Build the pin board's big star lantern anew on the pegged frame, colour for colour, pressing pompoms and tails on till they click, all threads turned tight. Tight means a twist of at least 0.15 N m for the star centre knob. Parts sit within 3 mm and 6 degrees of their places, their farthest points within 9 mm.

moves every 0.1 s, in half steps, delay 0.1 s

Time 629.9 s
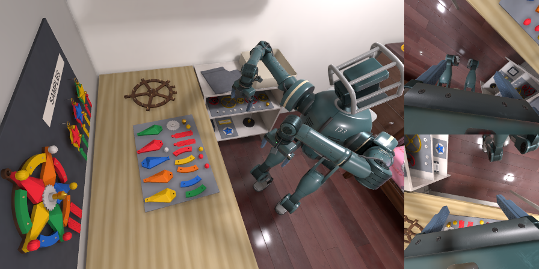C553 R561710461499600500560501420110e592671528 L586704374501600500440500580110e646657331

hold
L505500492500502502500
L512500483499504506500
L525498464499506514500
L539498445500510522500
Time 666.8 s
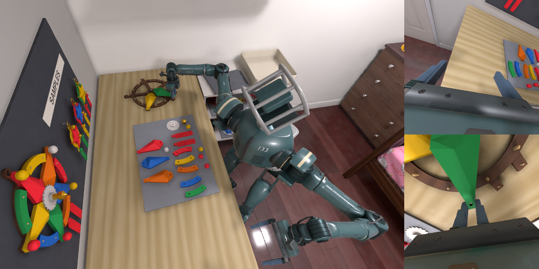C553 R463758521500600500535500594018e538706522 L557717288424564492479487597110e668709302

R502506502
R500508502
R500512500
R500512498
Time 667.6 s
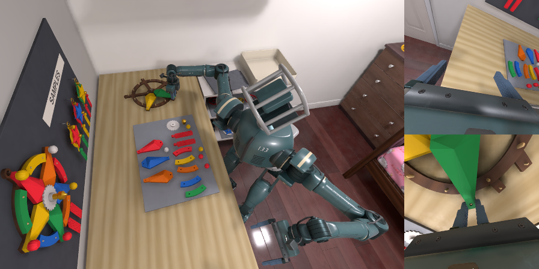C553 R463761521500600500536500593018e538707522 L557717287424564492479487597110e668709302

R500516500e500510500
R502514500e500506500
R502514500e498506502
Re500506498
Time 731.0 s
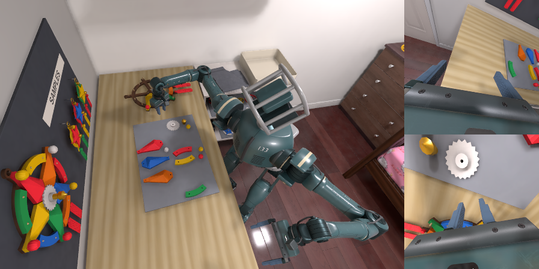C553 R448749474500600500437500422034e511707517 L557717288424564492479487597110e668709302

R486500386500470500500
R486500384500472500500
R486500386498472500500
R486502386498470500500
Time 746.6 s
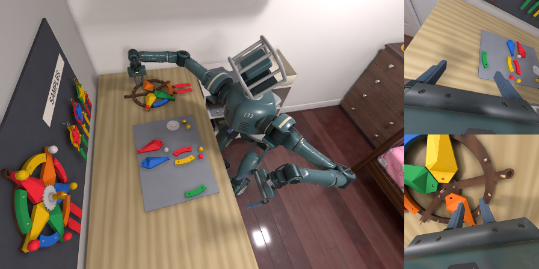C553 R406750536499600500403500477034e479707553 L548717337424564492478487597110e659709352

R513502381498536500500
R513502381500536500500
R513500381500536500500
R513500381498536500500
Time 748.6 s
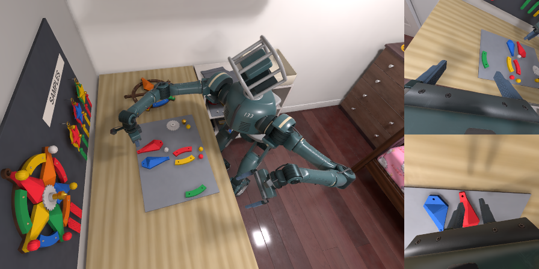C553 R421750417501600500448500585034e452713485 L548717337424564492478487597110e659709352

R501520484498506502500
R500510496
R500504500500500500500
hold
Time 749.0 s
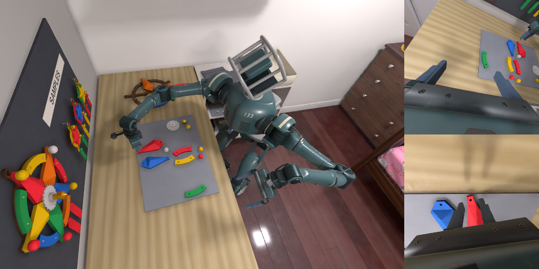C553 R421753413500600500452500588034e453714480 L548717337424564492478487597110e659709352

R500500500
hold
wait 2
R502510498
R504522496
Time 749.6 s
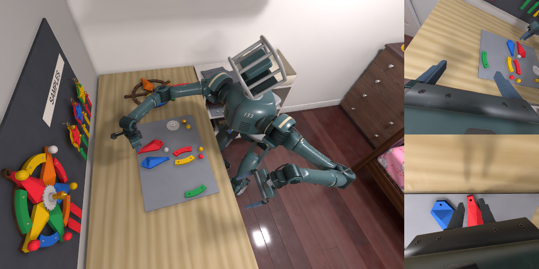C553 R421753413500600500451500587034e453714480 L548717337424564492478487597110e659709352

R504536496
R502540498
R500538500
R500530500
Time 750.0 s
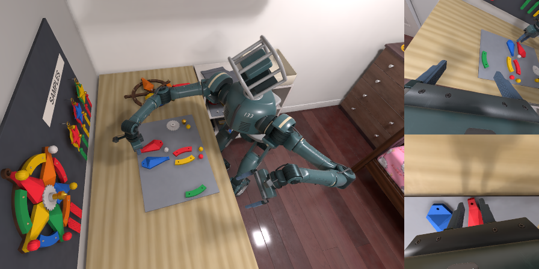C553 R422761413500600500451500587034e453717480 L548717337424564492478487597110e659709352

R500518500
R500510500
hold
hold
R500502500500500500479
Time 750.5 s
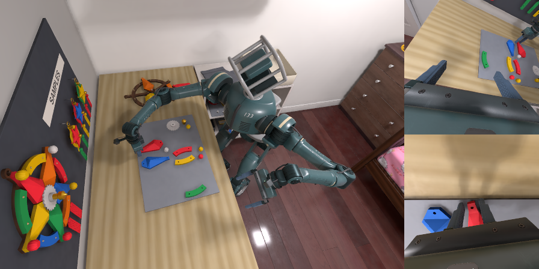C553 R422764412500600500451500587034e454719480 L548717337424564492478487597110e659709352

hold
hold
hold
hold
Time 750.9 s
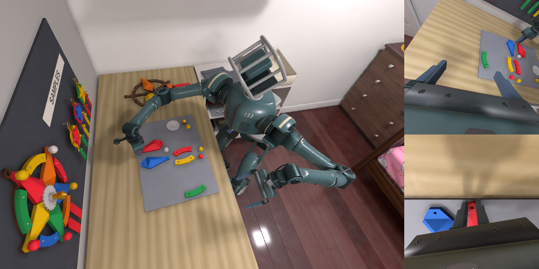C553 R422764412500600500451500587019e454719480 L548717337424564492478487597110e659709352

hold
R498496502
R498482502
R498458502
R499434506
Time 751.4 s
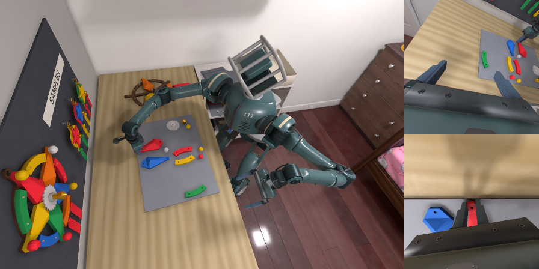C553 R421762413500600500452500588018e453718480 L548717337424564492478487597110e659709352

R491432531500502500500
R478452566500504500500
R469476596500506498500
R466492609500506498500
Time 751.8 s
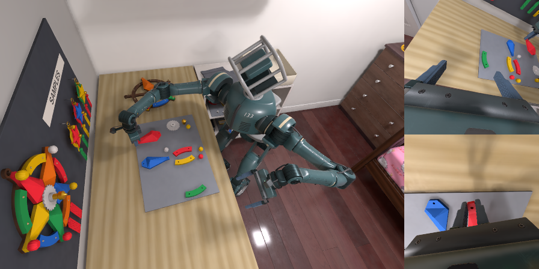C553 R418750422499600500453500588018e452713485 L548717337424564492478487597110e659709352

R466498611500508498500
R464500611500508500500
R464500611500508500500
R464500611502506500500
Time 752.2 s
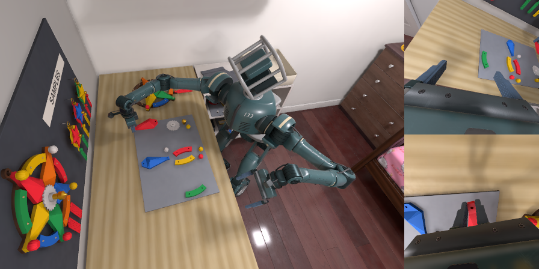C553 R411749445500600499458500591018e452713503 L548717337424564492478487597110e659709352

R464500611502506500500
R464500611500508500500
R464500613500508500500
R464500613500508500500
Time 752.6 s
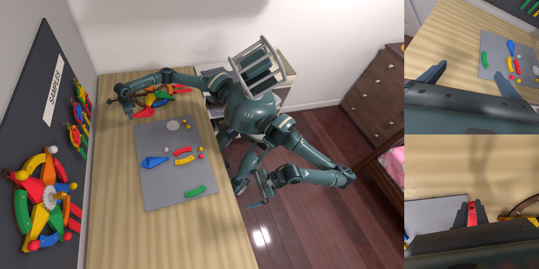C553 R403750468500600500463500593018e455713518 L548717337424564492478487597110e659709352

R466500611502508500500
R466500611502508500500
R464500611500506500500
R464498611500506500500
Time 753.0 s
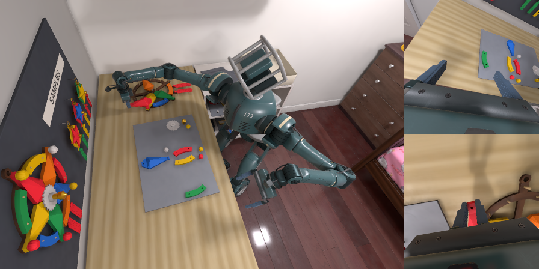C553 R396750491500600500468500595018e459712527 L548717337424564492478487597110e659709352

R464498613502508500500
R464498611502508502500
R469506604502506502500
R474520588502506500500
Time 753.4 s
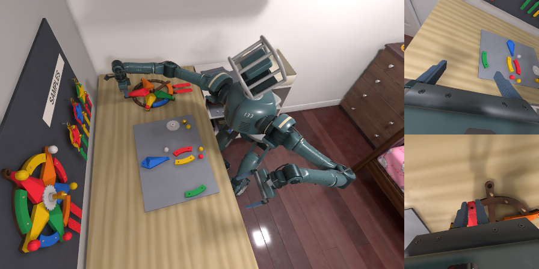C553 R388750514500600500473500596018e460710530 L548717337424564492478487597110e659709352

R480530560
R489534529
R495526510
R498514500
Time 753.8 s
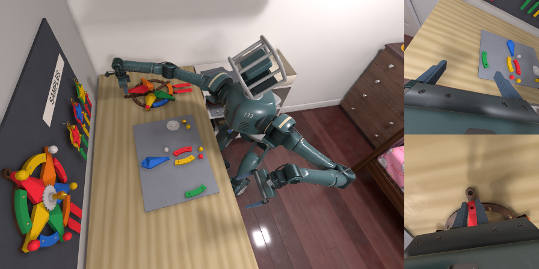C553 R385756525501600500475500597018e459710527 L548717337424564492478487597110e659709352

R500504498
hold
hold
hold
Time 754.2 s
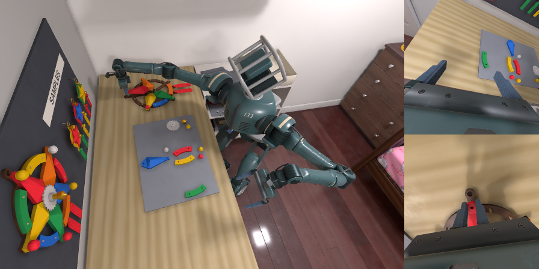C553 R385757525500600500475500597018e459711527 L548717337424564492478487597110e659709352

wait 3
R502504498
R504506498
R504506500
R502506500
R502508500
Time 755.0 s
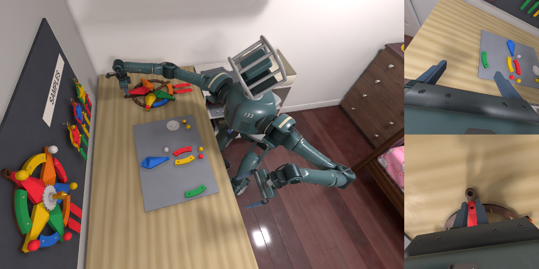C553 R385758525500600500475500597018e460712528 L548717337424564492478487597110e659709352

R500508500
R500510500
R500512498
R500512500
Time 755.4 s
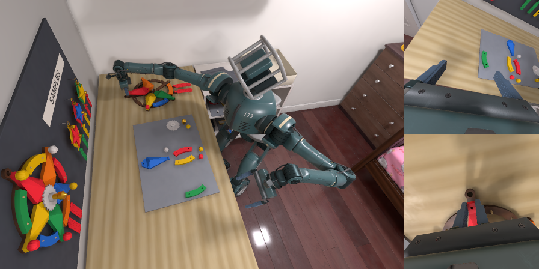C553 R385759525500600500475500597018e460712529 L548717337424564492478487597110e659709352

R500514500
R500516500
R500516500
R500516498
